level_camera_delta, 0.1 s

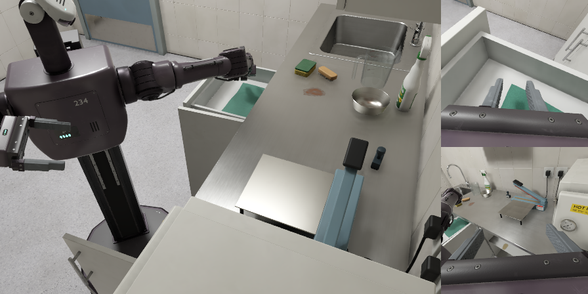R -369 517 563, 92 33 19, 18 5 -98, 110. L 75 949 1508, 4 67 74, 100 0 -5, 40. Camera 1788, -3 69 72, 100 4 0

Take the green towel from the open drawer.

R500500501500500500500 L501528514500496500500
